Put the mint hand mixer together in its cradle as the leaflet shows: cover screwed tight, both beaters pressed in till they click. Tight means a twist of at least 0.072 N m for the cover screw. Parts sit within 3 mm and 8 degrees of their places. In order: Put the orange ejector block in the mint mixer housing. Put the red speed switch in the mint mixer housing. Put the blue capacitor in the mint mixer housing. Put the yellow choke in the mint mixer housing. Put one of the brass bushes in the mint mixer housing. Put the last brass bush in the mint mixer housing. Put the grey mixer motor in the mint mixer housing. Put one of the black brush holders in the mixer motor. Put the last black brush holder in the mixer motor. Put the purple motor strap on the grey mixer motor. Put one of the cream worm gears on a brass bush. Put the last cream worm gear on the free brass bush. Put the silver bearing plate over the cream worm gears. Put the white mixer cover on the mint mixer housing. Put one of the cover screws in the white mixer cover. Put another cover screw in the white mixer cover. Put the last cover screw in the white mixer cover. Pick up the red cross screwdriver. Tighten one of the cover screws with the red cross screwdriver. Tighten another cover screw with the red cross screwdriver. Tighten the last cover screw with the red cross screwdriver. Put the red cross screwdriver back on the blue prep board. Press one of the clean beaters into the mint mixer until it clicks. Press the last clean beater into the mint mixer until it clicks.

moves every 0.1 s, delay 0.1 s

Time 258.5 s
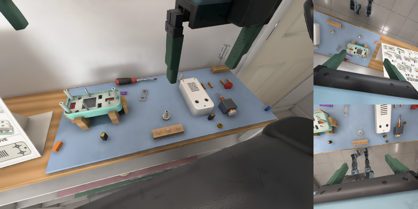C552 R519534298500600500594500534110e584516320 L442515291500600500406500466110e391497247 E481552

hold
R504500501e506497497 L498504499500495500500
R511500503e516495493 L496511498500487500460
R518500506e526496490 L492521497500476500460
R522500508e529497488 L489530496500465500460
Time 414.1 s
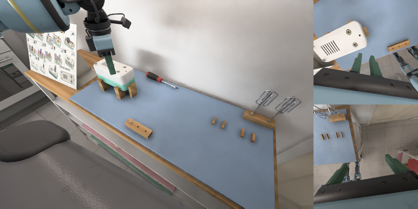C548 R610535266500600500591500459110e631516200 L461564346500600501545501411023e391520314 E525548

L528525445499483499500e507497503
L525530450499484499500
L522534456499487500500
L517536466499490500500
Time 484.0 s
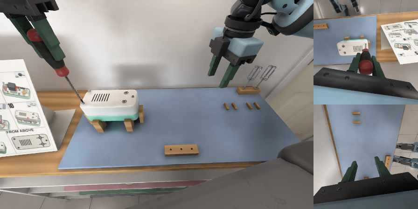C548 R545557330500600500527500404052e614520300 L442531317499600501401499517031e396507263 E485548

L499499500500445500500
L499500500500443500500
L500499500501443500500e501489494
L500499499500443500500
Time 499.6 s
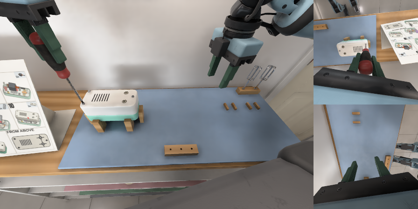C548 R545558330500600500527500404052e614521300 L442533317499600501404498526031e395510264 E485548

L500492500500475499500e502491496
L500496500500458500500e501491495
L499500500500450500500
L500499500501448500500
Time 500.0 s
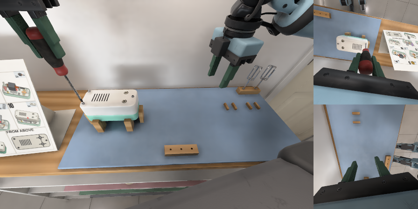C548 R545557330500600500527500404052e614520300 L442531317499600500402499482031e395506263 E485548

L500500500500448500500
L500499500500448499500e501490494
L500500500500448499500
L500500499501448500500
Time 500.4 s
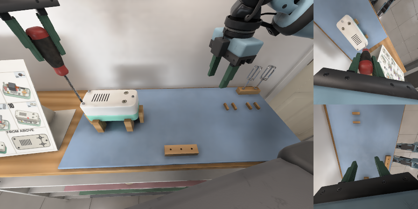C548 R545558330500600500527500404052e614520300 L442531317500600500443500418031e396502260 E485548

L500500500500448500500
L500500500500448500500e503489494
L500500500500448500500
L500499500501448500500
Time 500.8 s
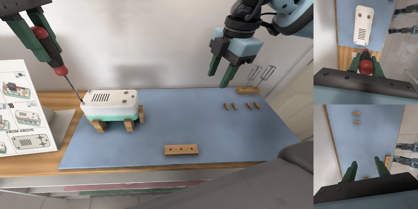C548 R545557330500600500527500404052e614520300 L442531317500600500517500402031e397498258 E485548

L500499500501447500500e504489494
L500500500500448500500
L500500500500448500500
L500500500500451500500e505489494
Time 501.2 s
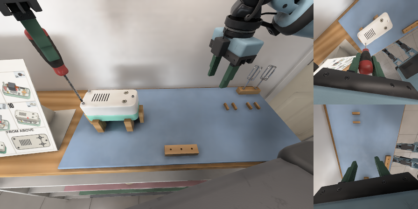C548 R545557330500600500527500404052e614520300 L442531317500600501582501443031e398494256 E485548

L500500500500470500500
L500499500500489500500
hold
hold
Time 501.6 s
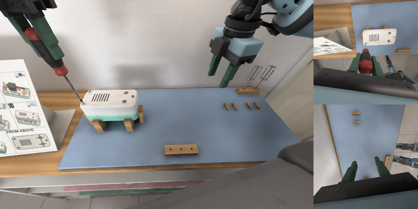C548 R545557330500600500527500404052e614520300 L442531317500600500597500477031e399492255 E485548

L500501500
L500503500
L500506500
L500509500500502500500
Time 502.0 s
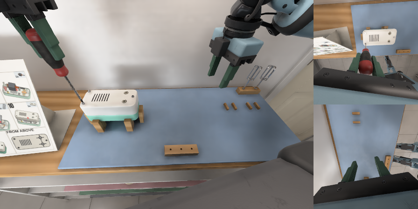C548 R545557330500600500527500404052e614520300 L442532317500600501597500477031e399492255 E485548

L500507500500511500500
L500504500500523500500
L500504500499535500500
L499504500499542500500e495509504
